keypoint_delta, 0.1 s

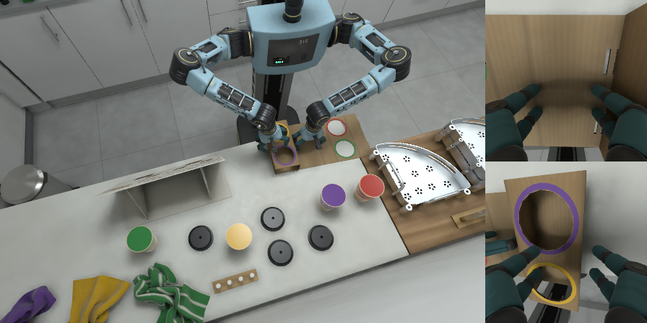R 110 1021 540, 23 97 5, -95 23 -19, 69, tips 18 -43 129, 19 43 129, -19 42 129, -19 -43 129. L 256 1072 569, 1 100 0, -98 1 -20, 68, tips 18 41 129, 19 -43 129, -19 -43 130, -19 46 129. Base. Camera 1087, -1 91 41, 100 2 0

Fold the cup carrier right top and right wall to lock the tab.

R470501490502501502493502500t500500500i500500500r500500500 L466503490498502501509500503t500505501i500500499m500500500r500500501
